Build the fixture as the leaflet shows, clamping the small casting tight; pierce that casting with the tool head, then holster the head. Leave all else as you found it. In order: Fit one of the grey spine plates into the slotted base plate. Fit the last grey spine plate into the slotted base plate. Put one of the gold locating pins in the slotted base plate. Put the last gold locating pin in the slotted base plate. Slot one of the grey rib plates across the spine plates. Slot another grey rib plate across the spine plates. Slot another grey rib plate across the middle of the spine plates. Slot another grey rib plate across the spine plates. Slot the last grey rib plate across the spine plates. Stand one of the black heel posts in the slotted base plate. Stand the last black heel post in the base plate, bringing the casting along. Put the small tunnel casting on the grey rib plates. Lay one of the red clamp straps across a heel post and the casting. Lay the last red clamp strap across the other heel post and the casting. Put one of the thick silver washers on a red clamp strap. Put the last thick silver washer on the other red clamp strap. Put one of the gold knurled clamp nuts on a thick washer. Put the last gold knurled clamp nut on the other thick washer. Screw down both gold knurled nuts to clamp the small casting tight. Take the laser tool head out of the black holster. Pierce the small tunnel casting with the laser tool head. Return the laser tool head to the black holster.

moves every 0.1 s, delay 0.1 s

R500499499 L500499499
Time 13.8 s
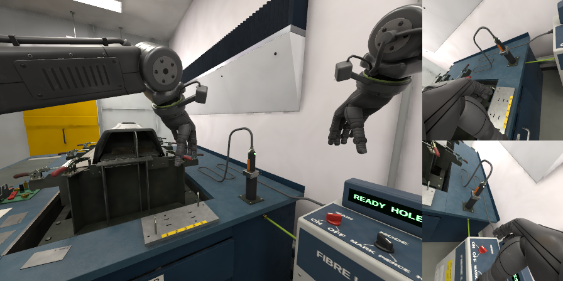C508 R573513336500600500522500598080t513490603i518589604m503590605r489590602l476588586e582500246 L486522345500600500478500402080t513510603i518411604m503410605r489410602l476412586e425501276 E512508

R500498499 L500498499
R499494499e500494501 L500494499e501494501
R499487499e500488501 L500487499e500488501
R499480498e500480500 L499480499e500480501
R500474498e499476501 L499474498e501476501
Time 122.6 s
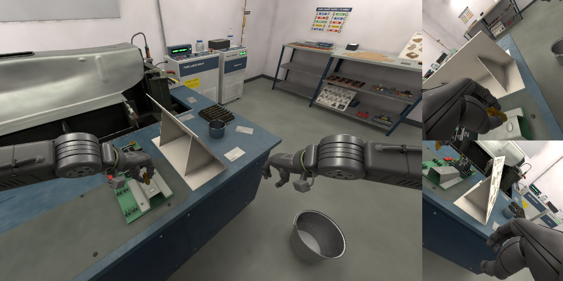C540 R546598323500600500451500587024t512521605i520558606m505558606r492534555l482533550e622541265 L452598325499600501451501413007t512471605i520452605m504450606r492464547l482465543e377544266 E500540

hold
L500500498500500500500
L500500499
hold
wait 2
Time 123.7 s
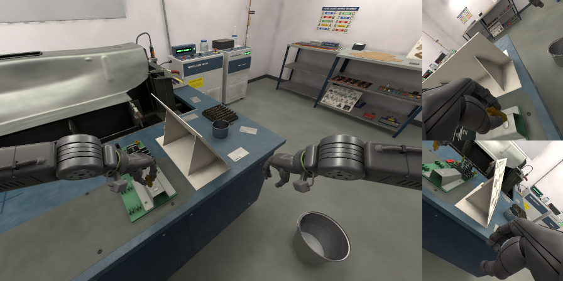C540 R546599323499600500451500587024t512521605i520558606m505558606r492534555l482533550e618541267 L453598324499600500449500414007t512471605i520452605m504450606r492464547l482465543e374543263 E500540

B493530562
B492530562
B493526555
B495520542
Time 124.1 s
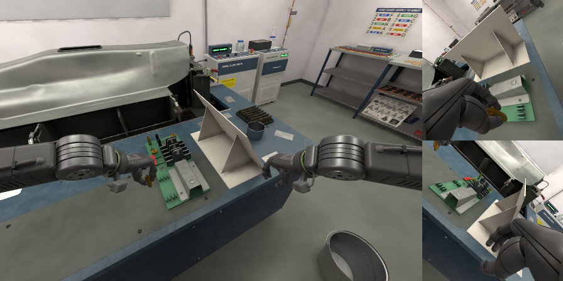C540 R547598323500600500451500587024t512521605i520558606m505558606r492534555l482533550e621541267 L454598324500600500449500414007t512471605i520452605m504450606r492464547l482465543e376543263 E500540

Lt502482494i498510496 B497512525
B500505511
B504503513
B508506526
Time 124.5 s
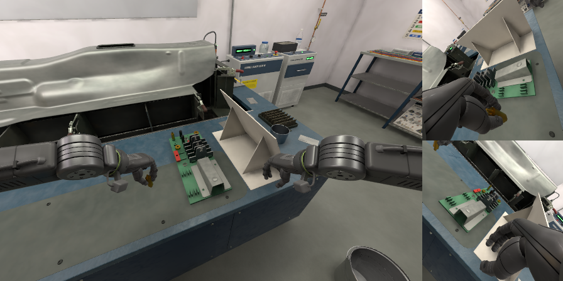C540 R547598324500600500451500587024t512521605i520558606m505558606r492534555l482533550e622541267 L454598324500600500449500414007t512471605i519452605m504450606r492464547l482465543e378543266 E500540

B512511541
B516515553
B518518562
B520520569
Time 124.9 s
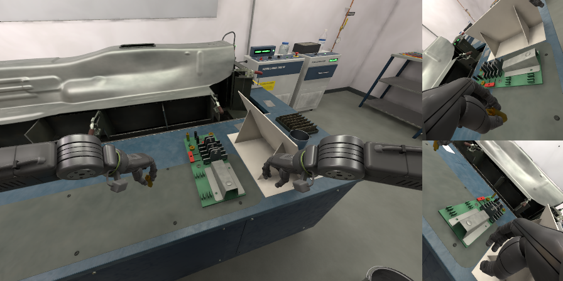C540 R546598324500600500451500587024t512521605i520558606m505558606r492534555l482533550e620541270 L454598324500600500449500414007t512471605i519452605m504450606r492464547l482465543e375544264 E500540

B520521572
B520521572
B519520568
B517517561
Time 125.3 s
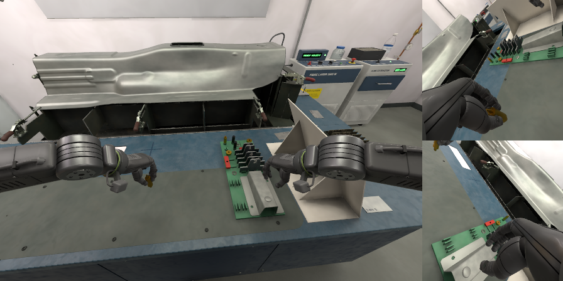C540 R547598323500600500451500587024t512521605i520558606m505558606r492534555l482533550e620541269 L454598324500600500449500414007t512472605i519452605m504450606r492464547l482465543e375543264 E500540

B514514551
B511510539
B507507524
B503503510
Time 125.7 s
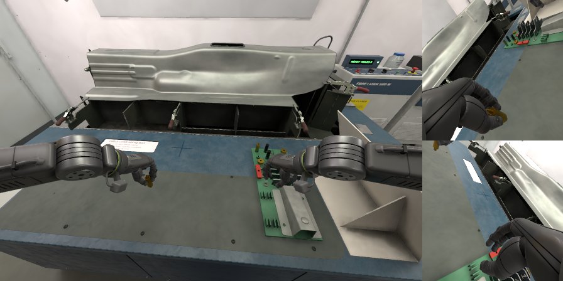C540 R547598323500600500451500587024t512521605i520558606m505558606r492534555l482533550e622541265 L454598324500600500449500414007t512472605i519452605m504450606r492464547l482465543e378543265 E500540

hold
hold
hold
hold
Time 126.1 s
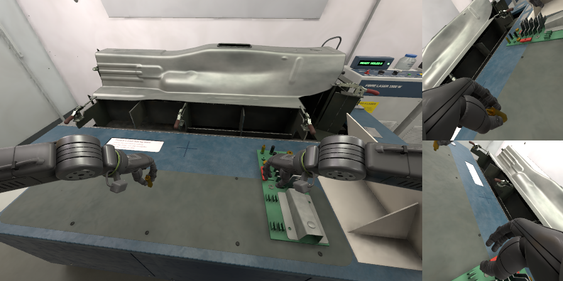C540 R546598323500600500451500587024t512521605i520558606m505558606r492534555l482533550e622541265 L454598324500600500449500414007t512472605i519452605m504450606r492464547l482465543e377543266 E500540

hold
hold
hold
R504495513500503500500
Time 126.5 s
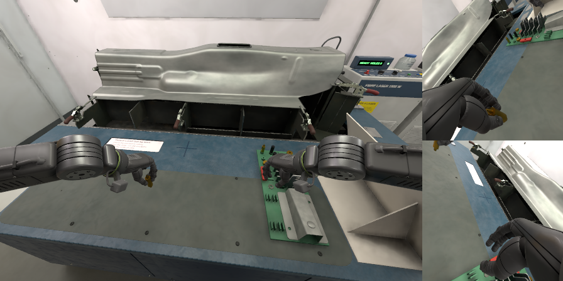C540 R547598323500600500451500587024t512521605i520558606m505558606r492534555l482533550e622541265 L454598324500600500449500414007t512472605i519452605m504450606r492464547l482465543e378543266 E500540

R508490529500507500500
R512486546500512500500
R514486557500515500500
R516491564501516500500e479487530
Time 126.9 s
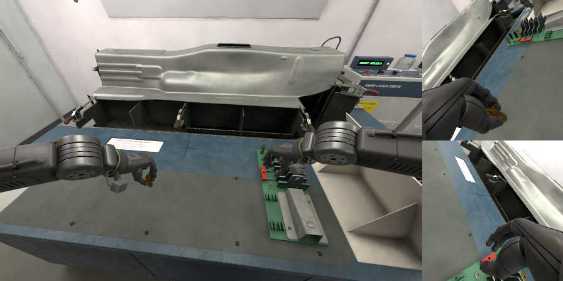C540 R550595337500600499461501592024t512521605i520558606m505558606r492534555l482533550e619538270 L454598324500600500449500414007t512472605i519452605m504450606r492464547l482465543e378543266 E500540

R516498566501517500500e476489533
R517507566501517499500e474495535
R517514565501517499500e471500537
R517519565502516499500
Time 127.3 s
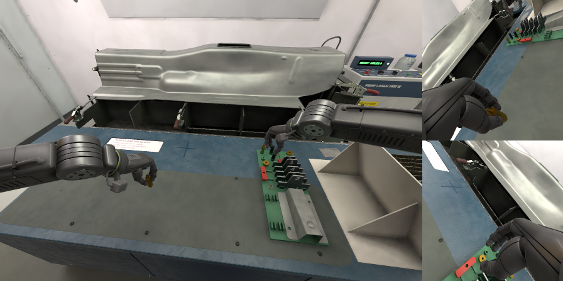C540 R556596359500600498480501598024t512521605i520558606m505558606r492534555l482533550e611536282 L454598324500600500449500414007t512472605i519452605m504450606r492464547l482465543e378543266 E500540

R517521565502516500500
R517521565502517500500
R517523564502517499500
R515527559502515499500e455523537
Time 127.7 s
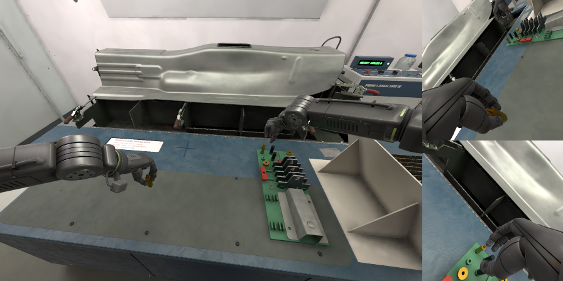C540 R562604382500600499499501600024t512521605i520558606m505558606r492534555l482533550e599541295 L454598324500600500449500414007t512472605i519452605m504450606r492464547l482465543e378543266 E500540

R513532551502513499500
R509536534502509499500
R505537517
R503527505
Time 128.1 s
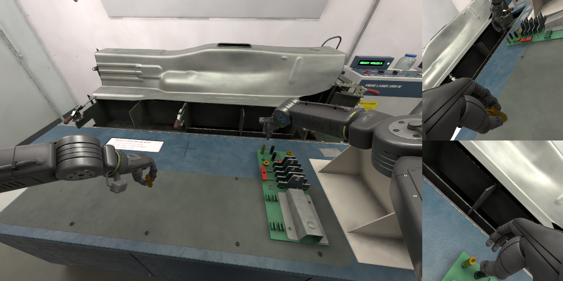C540 R565615395500600499511501599024t512521605i520558606m505558606r492534555l482533550e587550303 L454598324500600500449500414007t512472605i519452605m504450606r492464547l482465543e378543265 E500540

hold
R501504499
hold
hold
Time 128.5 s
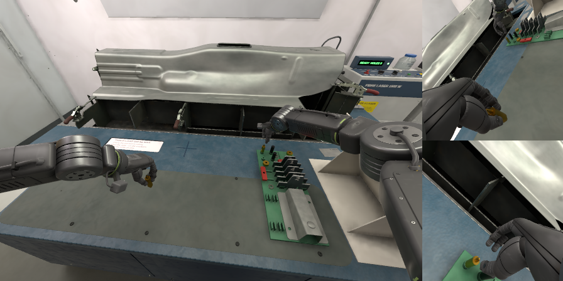C540 R565619396500600500511500599024t512521605i520558606m505558606r492534555l482533550e586552304 L454598324500600500449500414007t512472605i519452605m504450606r492464547l482465543e378543265 E500540

R500511499
R500522499500501501500
R501527499
R501526499
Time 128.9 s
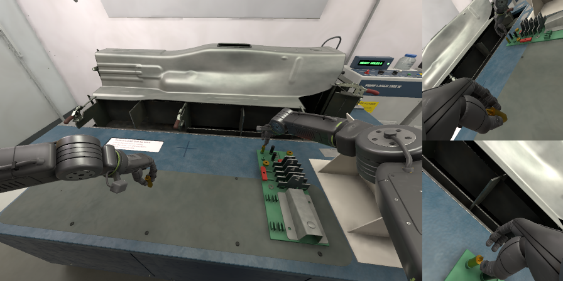C540 R565625396500600500512500599024t512521605i520558606m505558606r492534555l482533550e585556305 L454598324500600500449500414007t512472605i519452605m504450606r492464547l482465543e378543265 E500540

R500523499
R500521499
R500514498
hold
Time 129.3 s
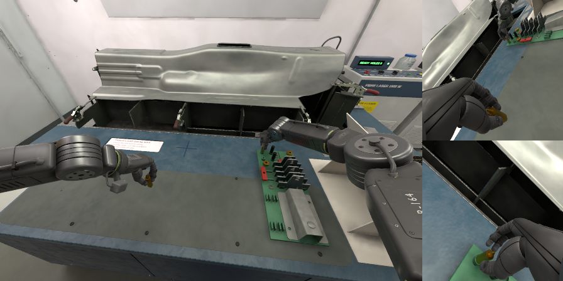C540 R565632396500600500512500599024t512521605i520558606m505558606r492534555l482533550e583561305 L454598324500600500449500414007t512472605i519452605m504450606r492464547l482465543e378543265 E500540

hold
hold
hold
Rt500506500i500493500m500494500
hold
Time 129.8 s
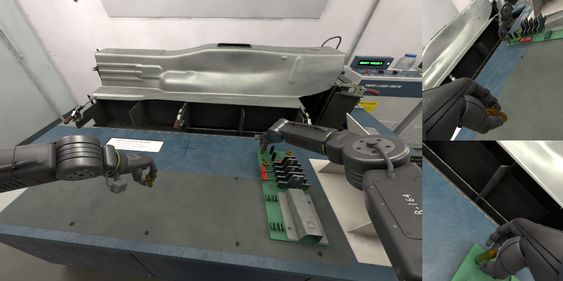C540 R565633396500600500512500599021t512522605i520557606m505556606r492534555l482533550e583561305 L454598324500600500449500414007t512472605i519452605m504450606r492464547l482465543e378543265 E500540

Rt500506500i499492499m500494499
Rt500505500i499492499m500494499
Rt500501500i500493500m500494500
Rt500504498i500498499m500499499
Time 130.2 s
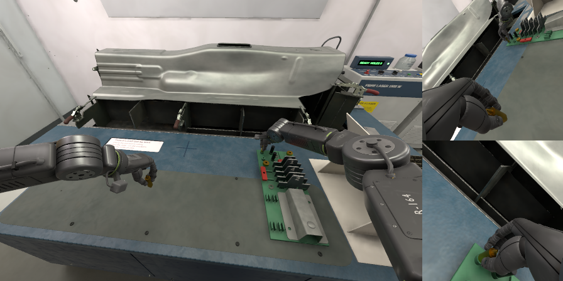C540 R565633396500600500512500599010t512526605i520548606m505550606r492534555l482533550e583561305 L454598324500600500449500414007t512472605i519452605m504450606r492464547l482465543e378543265 E500540

R500500499t501512496i499497498m500497498r500500499l500500499
Rt502519493i498495497m500495496r500500497l500500498
Rt503519493i498492497m500492496l501500498
Rt502517494l501500498
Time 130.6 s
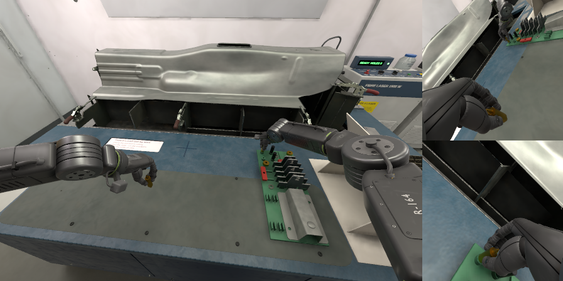C540 R565633396500600500512500599008t512529604i520549605m505551605r492534553l482533548e583561305 L454598324500600500449500414007t512472605i519452605m504450606r492464547l482465543e378543265 E500540

Rr500500498l501500498
Rm499491496r499500498l500500498
Rr499500498l500500498
hold
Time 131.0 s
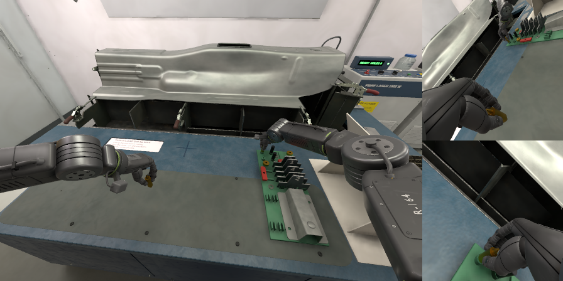C540 R565633396500600500512500599008t512529604i520549605m505550605r492534551l482533546e583561305 L454598324500600500449500414007t512472605i519452605m504450606r492464547l482465543e378543265 E500540

R501497498r500500498l500500498
R501485498e502490500
R501471499e504480499
R500457499i498491496r500501498l500501499e507475497
